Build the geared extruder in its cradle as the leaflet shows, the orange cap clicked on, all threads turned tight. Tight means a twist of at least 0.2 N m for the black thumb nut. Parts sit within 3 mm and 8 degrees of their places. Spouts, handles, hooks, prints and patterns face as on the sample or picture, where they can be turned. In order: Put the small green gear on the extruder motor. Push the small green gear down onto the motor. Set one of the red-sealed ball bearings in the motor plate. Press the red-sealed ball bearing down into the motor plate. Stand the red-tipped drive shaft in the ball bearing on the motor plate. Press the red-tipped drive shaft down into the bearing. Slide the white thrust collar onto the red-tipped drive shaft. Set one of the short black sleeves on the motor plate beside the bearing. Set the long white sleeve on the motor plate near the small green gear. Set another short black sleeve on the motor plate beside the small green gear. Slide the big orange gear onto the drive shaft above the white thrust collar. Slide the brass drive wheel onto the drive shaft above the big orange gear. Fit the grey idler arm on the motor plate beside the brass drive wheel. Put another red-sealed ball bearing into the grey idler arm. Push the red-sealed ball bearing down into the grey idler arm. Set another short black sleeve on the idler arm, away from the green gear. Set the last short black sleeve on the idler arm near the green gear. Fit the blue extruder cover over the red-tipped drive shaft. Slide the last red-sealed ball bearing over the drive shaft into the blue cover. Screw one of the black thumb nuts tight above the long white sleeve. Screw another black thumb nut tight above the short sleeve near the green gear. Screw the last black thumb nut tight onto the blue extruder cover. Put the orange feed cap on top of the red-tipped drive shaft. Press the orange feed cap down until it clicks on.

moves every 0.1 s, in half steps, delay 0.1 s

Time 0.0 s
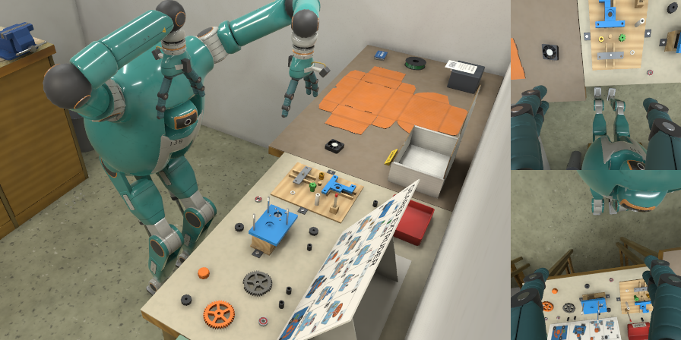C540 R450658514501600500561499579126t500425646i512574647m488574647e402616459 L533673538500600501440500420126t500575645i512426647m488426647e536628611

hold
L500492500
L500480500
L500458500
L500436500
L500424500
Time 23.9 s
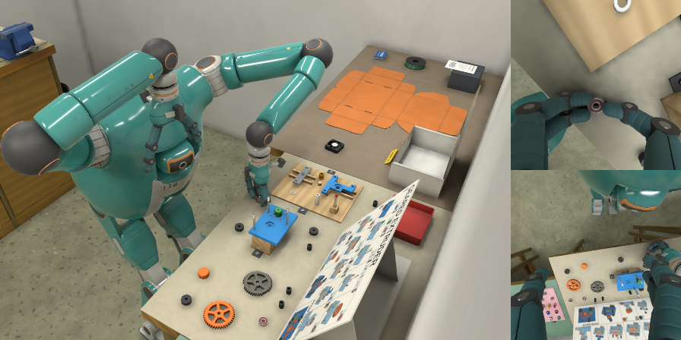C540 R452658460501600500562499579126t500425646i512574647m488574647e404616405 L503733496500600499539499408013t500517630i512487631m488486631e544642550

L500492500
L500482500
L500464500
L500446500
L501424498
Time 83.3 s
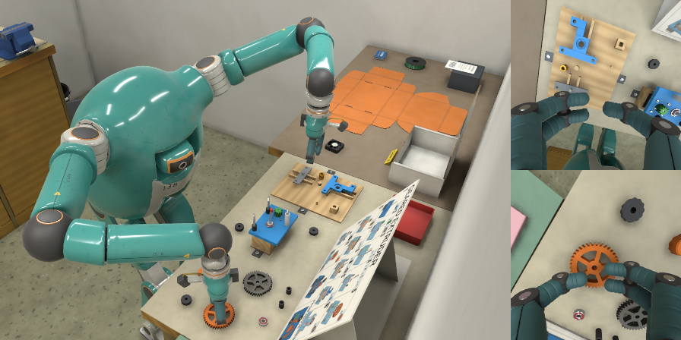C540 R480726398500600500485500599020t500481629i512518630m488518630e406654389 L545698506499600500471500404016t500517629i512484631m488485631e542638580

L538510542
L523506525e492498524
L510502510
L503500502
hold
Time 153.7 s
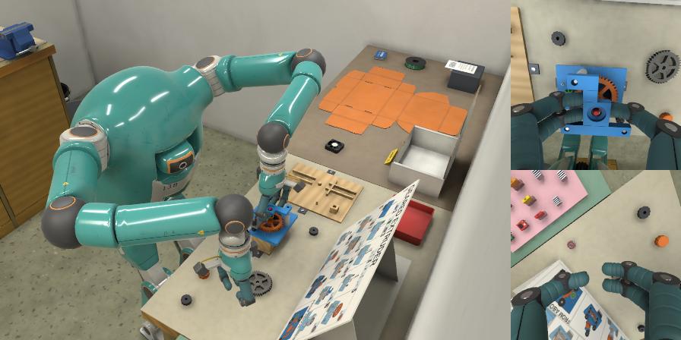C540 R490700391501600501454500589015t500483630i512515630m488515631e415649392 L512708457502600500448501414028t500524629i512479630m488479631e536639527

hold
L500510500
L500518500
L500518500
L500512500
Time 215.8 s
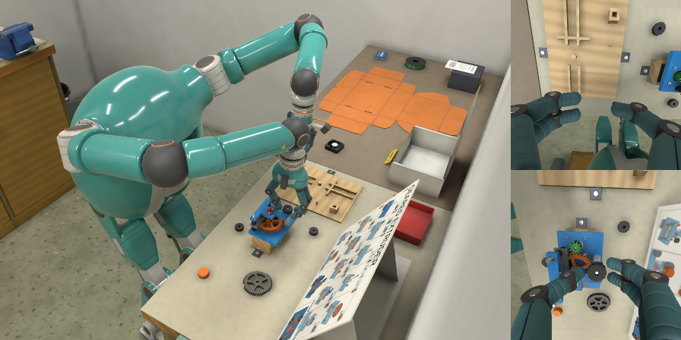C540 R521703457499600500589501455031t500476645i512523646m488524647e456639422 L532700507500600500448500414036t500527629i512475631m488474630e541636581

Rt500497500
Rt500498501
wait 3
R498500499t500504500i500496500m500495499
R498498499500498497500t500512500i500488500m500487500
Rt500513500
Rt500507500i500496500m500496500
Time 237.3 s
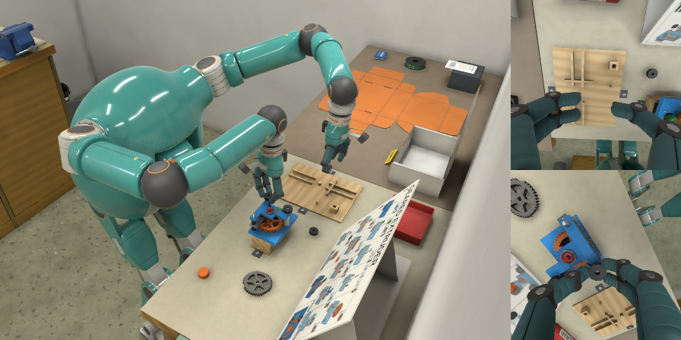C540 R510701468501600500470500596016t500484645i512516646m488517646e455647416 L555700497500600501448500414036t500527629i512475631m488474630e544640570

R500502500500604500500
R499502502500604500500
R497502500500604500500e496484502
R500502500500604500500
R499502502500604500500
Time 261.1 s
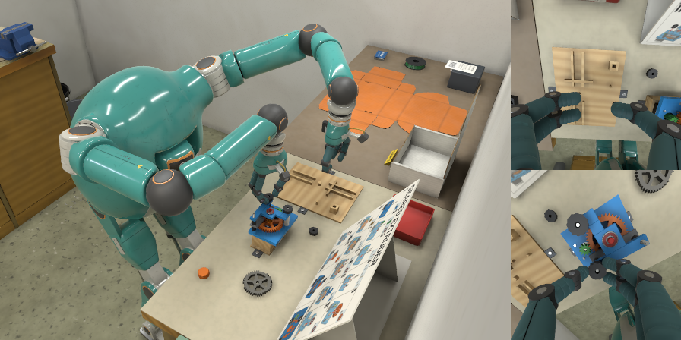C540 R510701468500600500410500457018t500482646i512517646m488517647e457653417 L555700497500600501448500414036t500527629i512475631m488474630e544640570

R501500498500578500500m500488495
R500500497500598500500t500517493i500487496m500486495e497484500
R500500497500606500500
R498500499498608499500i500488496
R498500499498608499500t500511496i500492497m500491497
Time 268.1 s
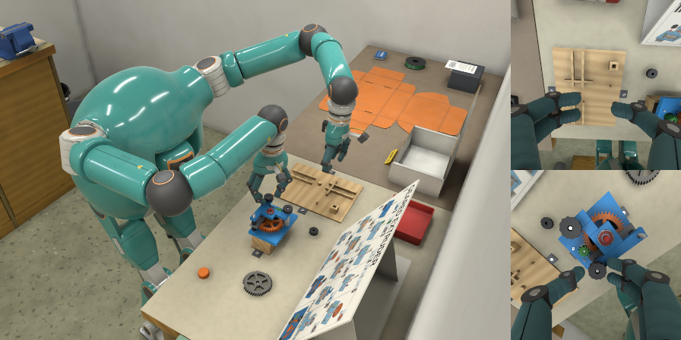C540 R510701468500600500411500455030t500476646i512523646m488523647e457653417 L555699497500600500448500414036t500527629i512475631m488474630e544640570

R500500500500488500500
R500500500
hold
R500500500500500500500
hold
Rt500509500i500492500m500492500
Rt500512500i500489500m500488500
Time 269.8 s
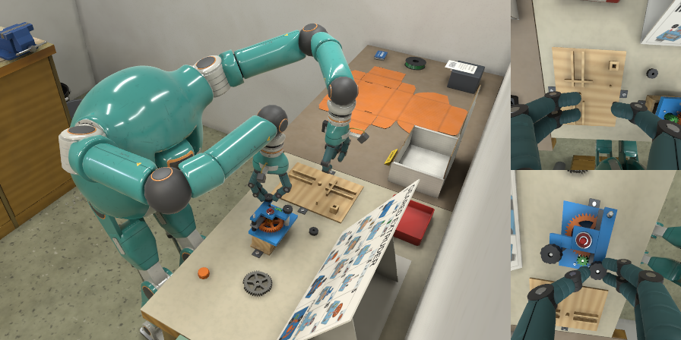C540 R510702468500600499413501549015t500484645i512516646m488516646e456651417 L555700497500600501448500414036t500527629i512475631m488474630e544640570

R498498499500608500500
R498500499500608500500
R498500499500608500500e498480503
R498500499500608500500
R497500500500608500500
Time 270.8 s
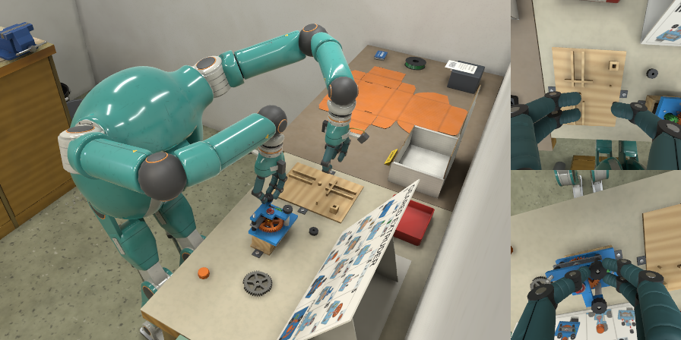C540 R509702468500600499581500558015t500484645i512516646m488516646e454642417 L555700497500600501448500414036t500527629i512475631m488474630e544640570

R500500500500608500500e496480505
R502500501500608500500
R502500501500608500500
R500500503500608500500
R502500501498608499500e497476510
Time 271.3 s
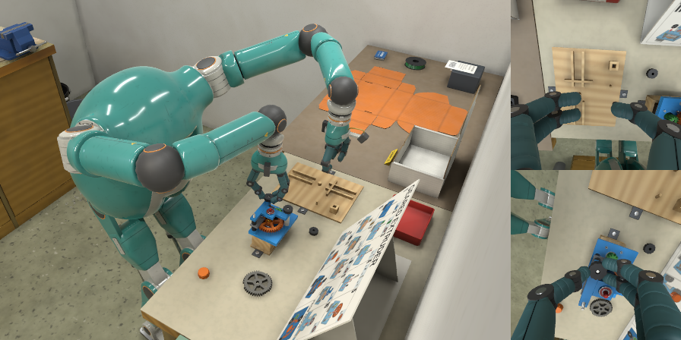C540 R509702468500600500593500463015t500484645i512516646m488516646e454638419 L555700497500600501448500414036t500527629i512475631m488474630e544640570

R502500501498608499500
R502500501500608500500
R500500500500606500500e497478510
R501500498500598500500
R501500498500578500500
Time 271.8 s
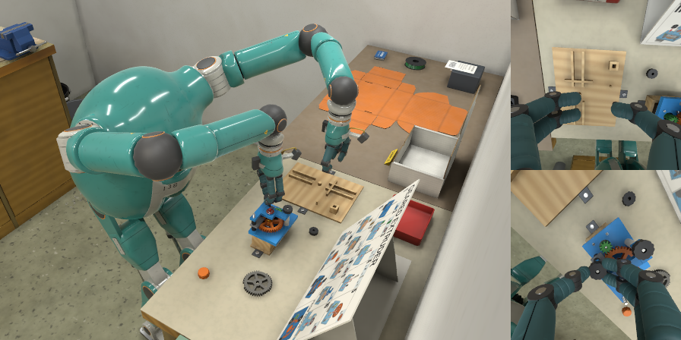C540 R510702469500600499522499402015t500484645i512516646m488516646e453632422 L555699497500600500448500414036t500527629i512475631m488474630e544640570

R501500498500552500500
R501500498500524500500
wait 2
Rt500515493i500489496m500487495
Rt500505498i500496499m500496499
Rt500499500i500501500m500501500
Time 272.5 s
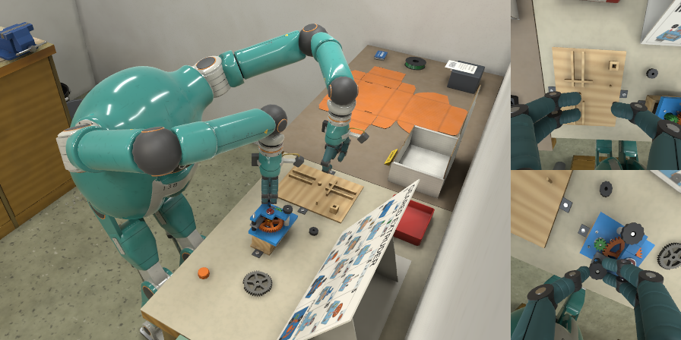C540 R510702469500600500499500400016t500483645i512516646m488516646e453631422 L555700497500600501448500414036t500527629i512475631m488474630e544640570

Rt500498500i500502500m500502500
Rt500498500i500504500m500503500
Rt500497500i500505500m500504500
Rt500496500i500505500m500504500
Rt500496500i500503501
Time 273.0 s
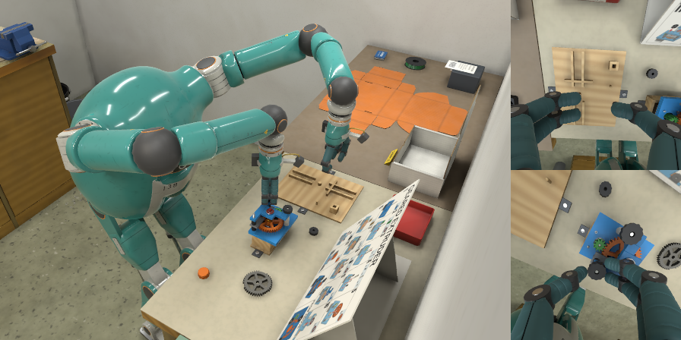C540 R510702468500600500498500400026t500478645i512521646m488521647e453631422 L555700497500600501448500414036t500527629i512475631m488474630e544640570

Rm500502500
Rt500499500
R500500500500496500500
R500500500500478500500
R497500500500458500500e501504498
R497500500500434500500
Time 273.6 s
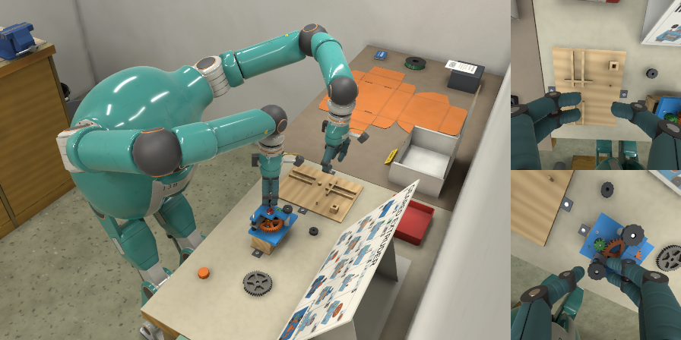C540 R510702468500600500509500400030t500476645i512523647m488523647e453632422 L555700497500600501448500414036t500527629i512475631m488474630e544640570

R498500499500416500500
R498500499500408500500e505518494
R498498499500408500500
R498500499500408500500
R498500499502406501500e500514493
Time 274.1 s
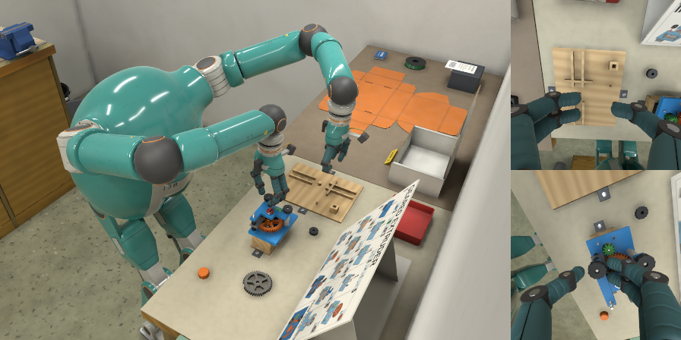C540 R509701468500600499577499437030t500476645i512523647m488523647e453637419 L555700497500600501448500414036t500527629i512475631m488474630e544640570

R501500498500408500500
R501498498500410500500
R498502499500424500500
R501502498500440500500
R501504498500452500500
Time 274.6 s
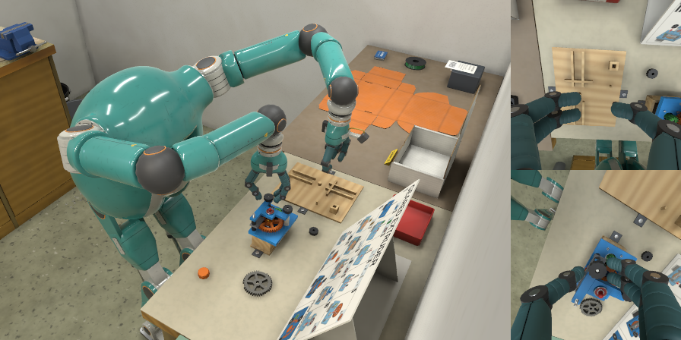C540 R509702468501600499600499510030t500476645i512523647m488523647e454641418 L555700497500600501448500414036t500527629i512475631m488474630e544640570

R500508500500462500500
R500506500500478500500
hold
hold
hold
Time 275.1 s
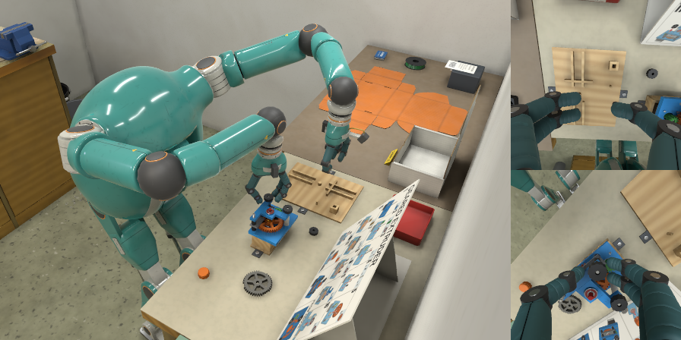C540 R509703468501600499595500532030t500476645i512523647m488523647e454643417 L555700497500600501448500414036t500527629i512475631m488474630e544640570

R500500500502502501500t500508500i500491500m500492500
Rt500505499i500497499m500498499
Rt500514495i500489496m500489497
Rt500505500i500499500m500495500
Rt500498501i500501501m500500501
R500498500500502500500t500510496i500491497m500493498e500494503
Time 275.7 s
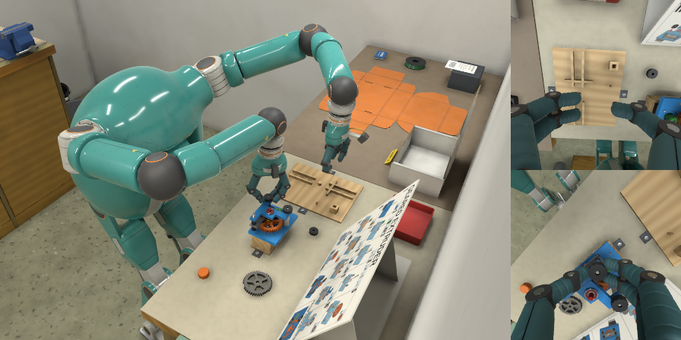C540 R509703468500600500595500531019t500482645i512519647m488517647e454643417 L555700497500600501448500414036t500527629i512475631m488474630e544640570

R500500500502516501500t500523489i500481492m500484493e497492500
R500500500500532500500
R500498500500550500500t500522489i500482493m500483493
R500498500500562500500t500523488i500481492m500482492
R500498500500568500500t500526486i500478491m500479491
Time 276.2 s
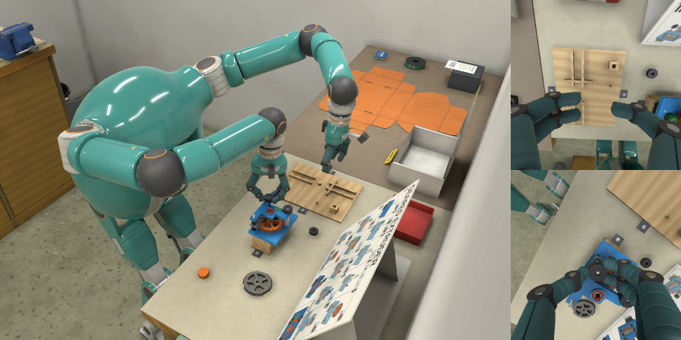C540 R509703468500600501600500498015t500484644i512516646m488516646e454641417 L555699497500600500448500414036t500527629i512475631m488474630e544640570

R500498500499570502500t500529484i500476490m500477490e498482506
R500498500499570502500t500530483i500475489m500476489
R500500500499568502500
R498500499500558500500
R500498497500544500500
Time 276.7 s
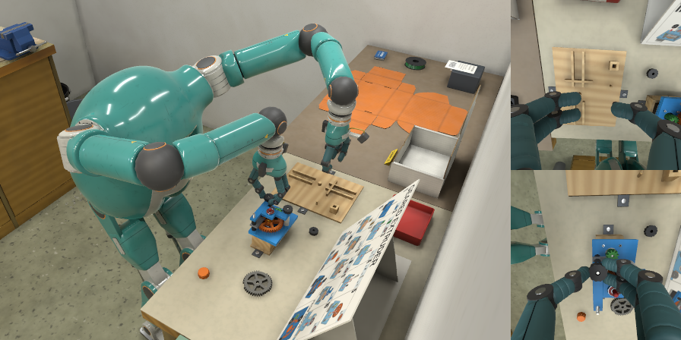C540 R509703468500600501581500442014t500485644i512516646m488516646e453638419 L555700497500600501448500414036t500527629i512475631m488474630e544640570

R500498497500524500500
hold
hold
R500500497499502502500 Li500499500
Lt500505506i500494506m500494506
Lt500518514i500479515m500480515
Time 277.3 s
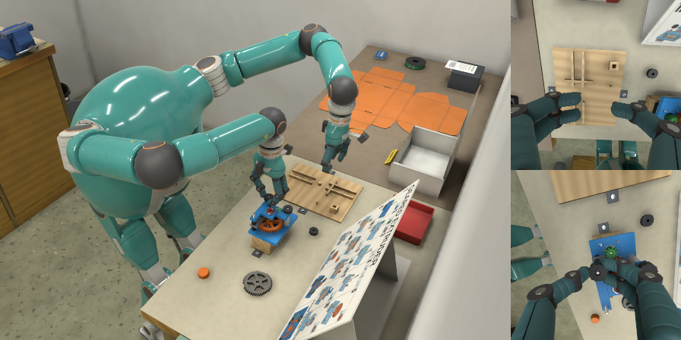C540 R509703468500600501575501434014t500485644i512516646m488516646e453637419 L555700497500600501448500414036t500527630i512474631m488474631e544640570

Lt500536516i500463516m500463516
Lt500537511i500460510m500460510
Li500473502
Lt500516499i500487499m500487499
Lm500496499
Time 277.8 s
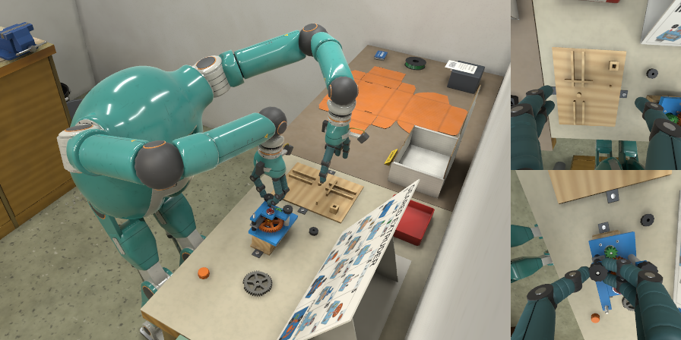C540 R509703468500600501575501434014t500485644i512516646m488516646e453637419 L555700497500600501448500414123t500569647i512429647m488428647e544640570

hold
Rt500523488i500481492m500482492 L500500497500498500500t500496500i500504500m500503500
Rt500508497i500493498m500493498 L496506489500492500500t500488500i500512500m500511500
Rt500499500i500501500m500501500 L490516477500484500500m500511500
Rt500498500i500502500m500502500 L483530457500470500500t500491499i500510499m500510499
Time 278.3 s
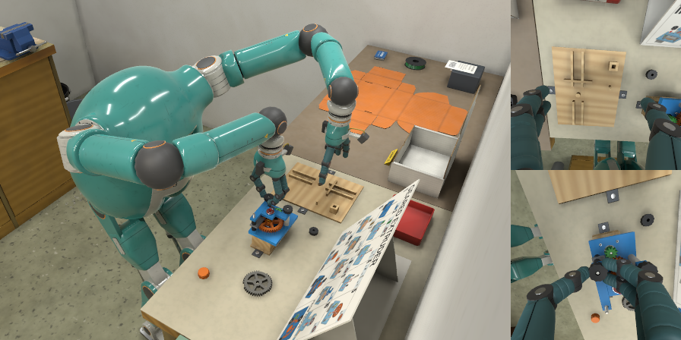C540 R509703468500600501575501434016t500483645i512516646m488516646e453637419 L555700495500600500452500412115t500567646i512434647m488434647e544640568

R498496499t500498500i500503500m500503500 L476540436500458500500t500493499i500510499m500510499
R498484499t500498500i500503500m500504500 L471548425500448500500i500511500m500511500
R498466496m500503500e489476501 L470552421500444500500t500495500i500512500m500512500
R489446484 L468552420498444499500t500494500i500512500m500512500
R480440467t500498500i500502500m500502500 L470548424498446499500t500492500i500512500m500512500
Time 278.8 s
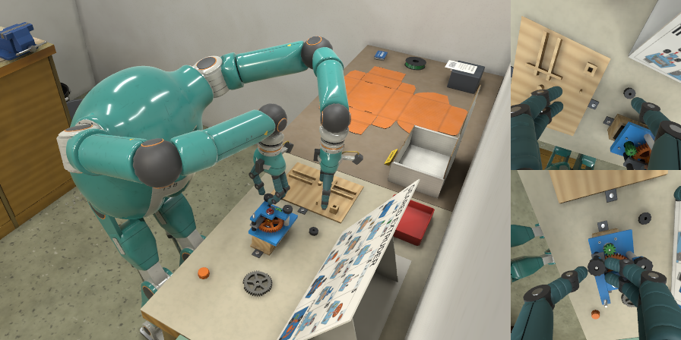C540 R509697467500600500574501433024t500480645i512520646m488520646e451633419 L548712477500600501493501400089t500557646i512451647m488450647e545644548

R464460442t500497500i500502500 L474544435500452500500t500492500i500512500m500512500
R450488421 L479534449499462502500t500491500i500512500m500512500e489512446
R442508411 L487522465497476500500t500491500i500512500m500512500
R444518412 L491510478498486499500t500491500i500512500m500512500
R444522412t500499500m500501500e422512450 L496506492t500491500i500510500m500511500
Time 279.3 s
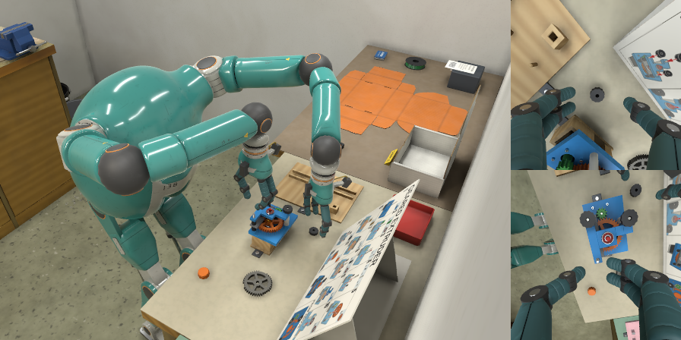C540 R497692449500600501574500433028t500477645i512522646m488522646e433633404 L542722463500600500528500404059t500544646i512468647m488468647e542648535

R444522412 L500502497500498500500t500489500i500505500m500505500
R442520411 Lt500488500i500504500m500504500
R444520415 Lt500488500i500502500
R451518422 Lt500497499i500505499m500505499
R458516433 Lt500489496i500511497m500511497
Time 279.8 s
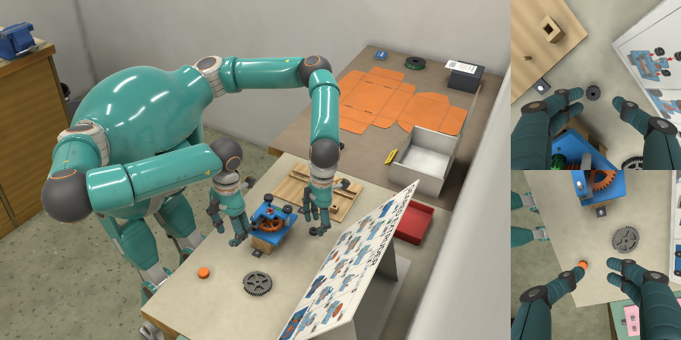C540 R482698425500600501575501433029t500476645i512522646m488523646e411638394 L542722462500600500530500405035t500528646i512476647m488476647e542648535

R470512454e460504492 Lt500497499i500502499m500502499
R481508473 Lt500490498i500505499m500505499
R493502487 Lt500501502i500494502m500494502
Lt500502502
hold
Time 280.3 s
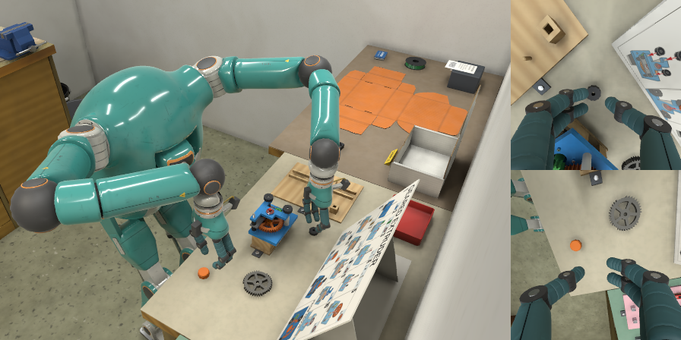C540 R476700416500600501575501433030t500476645i512522646m488523646e405639393 L542722462500600500530500405024t500522644i512480646m488480646e542648535

hold
L499508502m500499500
L498518503500498500500
L498528503
L499530502
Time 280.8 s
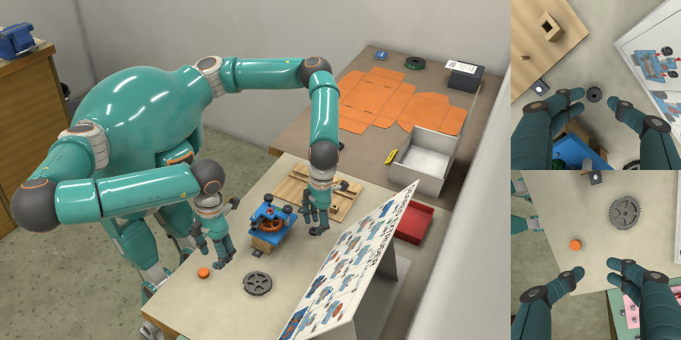C540 R476700416499600500575501433030t500476645i512522646m488523646e405639393 L541725463500600500531500405030t500524646i512477647m488477647e542649535

L499526502498500499500
L500518500
hold
hold
hold
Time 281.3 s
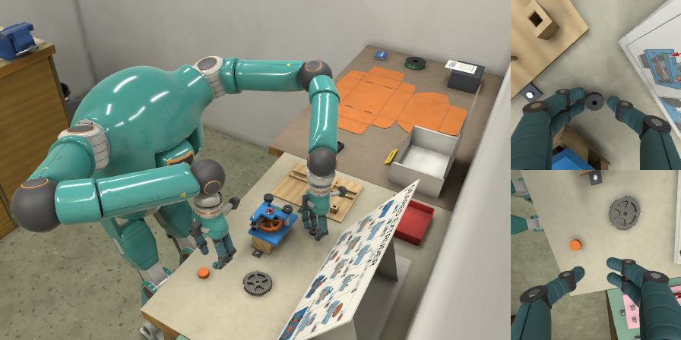C540 R476700416500600500575501433030t500476645i512522646m488523646e405639393 L541729463501600500531500405030t500524646i512477647m488477647e543651535

Lt500495500i500505500m500505500
hold
Lt500494500i500505500m500505500
Lt500494500i500506500m500505500
Lt500495500i500505500m500505500
Lt500500499i500502500m500501500
Lt500496498i500503499m500503499
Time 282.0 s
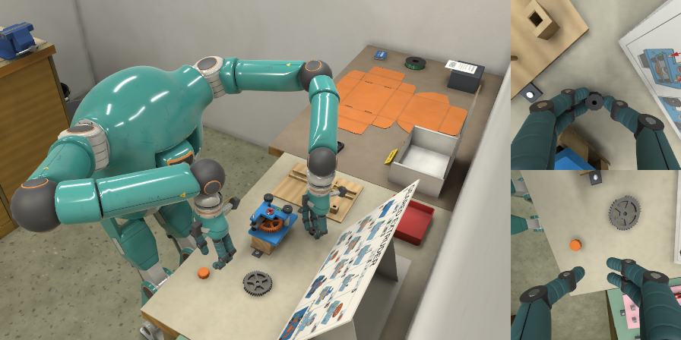C540 R476700416499600500575501433030t500476645i512522646m488523646e405639393 L541729463501600500531500405019t500518646i512483647m488482647e543651535

Lt500492497i500505498m500505498
Lt500489496i500506497m500507497
hold
Li500507498m500507498
Lt500491497i500507498
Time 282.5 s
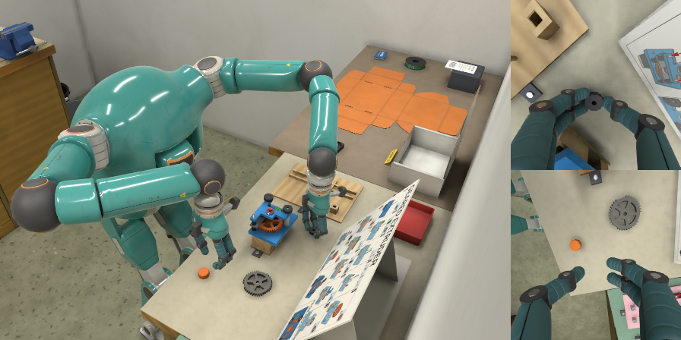C540 R476700416499600500575501433030t500476645i512522646m488523646e405639393 L541729463501600500531500405017t500517645i512484646m488482647e543651535

Lm500508498
hold
hold
R494500491 L500492500
R489500481 L500482500
R483500472 L500464500
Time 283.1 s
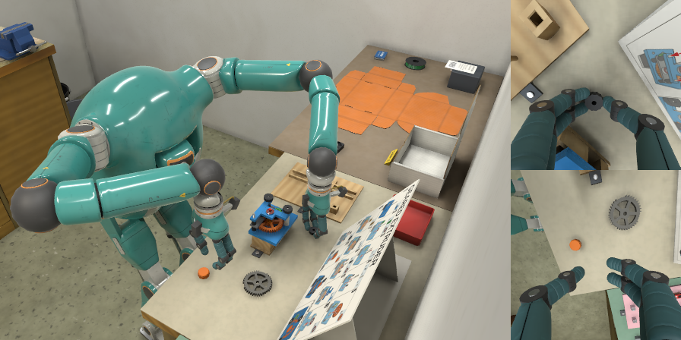C540 R475700414499600500574501433030t500476645i512522646m488523646e403639393 L541728463501600500531500405017t500517645i512484647m488482647e543650535

R481500468 L500448500
R483500472 L500428500
R488500483 L500414500500498500500
L496406499502494501500e488452503
R498500499 L487408497502484501500e483452502
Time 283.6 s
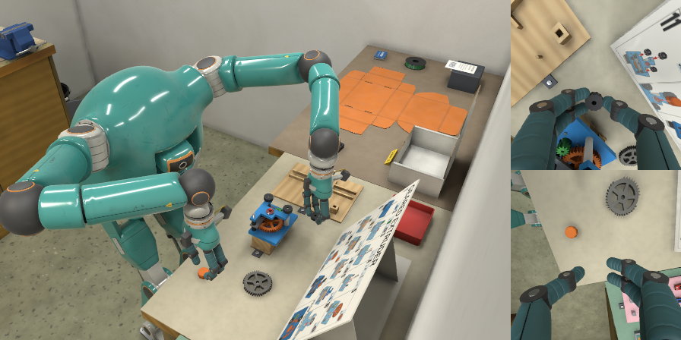C540 R471700408500600501574501433030t500476645i512522646m488523646e398640392 L541710463500600500532499405017t500517645i512484647m488483647e541641537

L471426495500464500500e482456497
L454452490500442500500e482464491
L444476487500428500500e481468485
L437496487500422503500
L437504487500420503500
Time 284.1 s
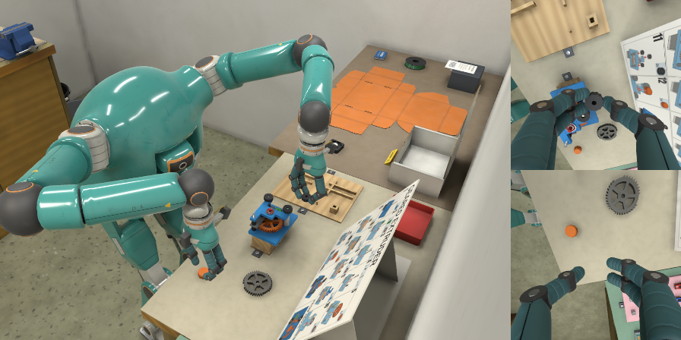C540 R471699408500600500575501433030t500476645i512522646m488523646e398640392 L531696460501600500571499430017t500517645i512484647m488483647e536631534

L437508487500418500500
L435506486499418502500
L437504487499418502500
L437504487499418502500e471474473
L440504487500420503500e465468473
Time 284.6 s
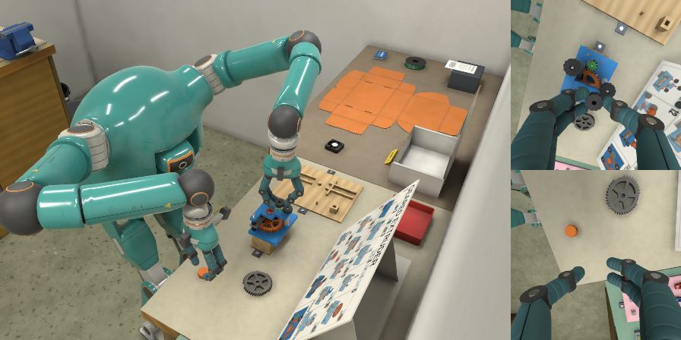C540 R471700408499600500575501433030t500476645i512522646m488523646e398640392 L513697457500600500600500498017t500517645i512484647m488483647e530626528

L446504489500428503500e468474476
L454504490500438500500e473480479
L468504493500456500500e482490484
L481500495499474502500
L491502498499488502500
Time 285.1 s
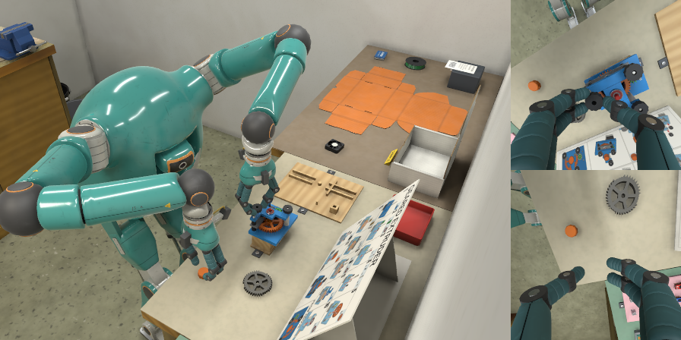C540 R471700408499600500575501433030t500476645i512522646m488523646e398640392 L501698454500600500587500550017t500517645i512484647m488483647e523621523

L497500500500496500500
hold
hold
L501506498t500490497i500508497m500510496
L501510498502500501500t500488496i500510497m500511496
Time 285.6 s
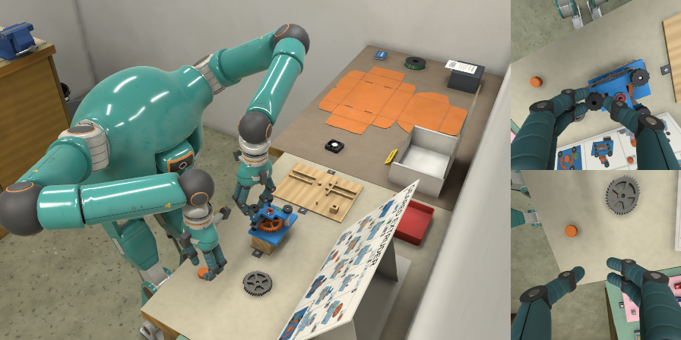C540 R471700408499600500575501433030t500476645i512522646m488523646e398640392 L501699454500600500585500553017t500517645i512484647m488483647e523621522

L498512499i500510496
L498510499t500487495m500511496
L500510500
L500510500
L500510500
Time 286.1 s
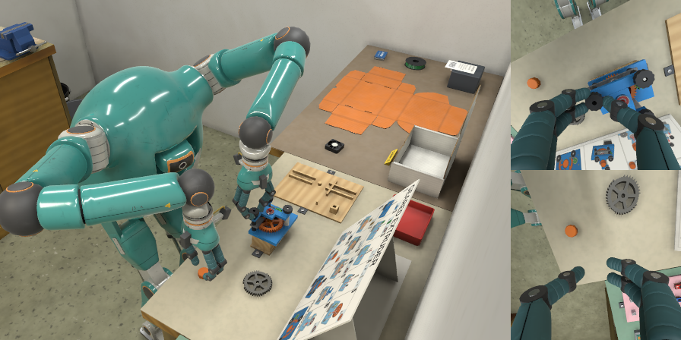C540 R471700408499600500575501433030t500476645i512522646m488523646e398640392 L501702454500600500585500553016t500517646i512484646m488483647e524622521

L500508500
L500506500
hold
hold
L500502500503524500500t500484493i500511496m500513495
L501500498503550500500t500483493i500512496m500514495
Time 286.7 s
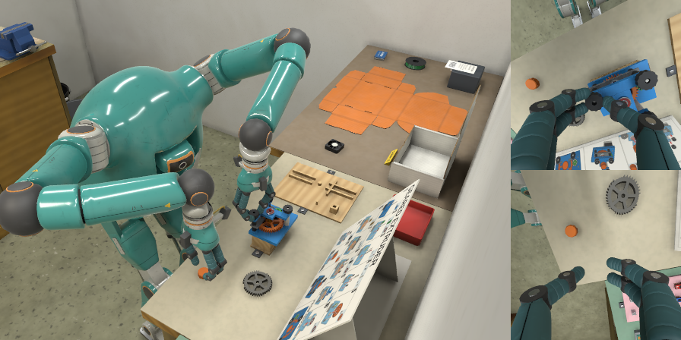C540 R471700408499600500575501433030t500476645i512522646m488523646e398640392 L500702453500600501588500547016t500517645i512484646m488483646e524623521

L501502498500576500500
L501500498500594500500
L501500498500602500500
L501502498502604501500
L501502498500604500500e508518496
